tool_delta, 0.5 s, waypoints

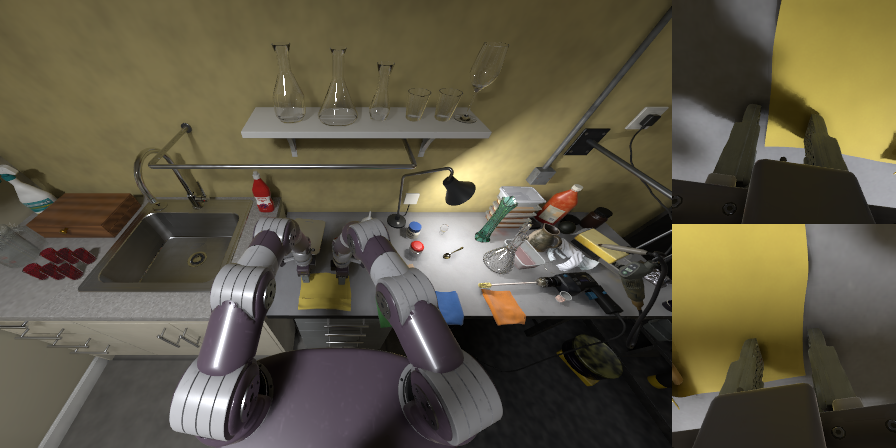R 24 882 480, 0 100 -1, -1 1 100, 40. L -128 881 488, 0 100 0, 1 0 -100, 40. Base. Head 0 48. Camera 1695, 0 74 67, 100 0 0

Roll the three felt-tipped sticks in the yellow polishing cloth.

R500500502500500500496 L500500502500500500496 B500500500
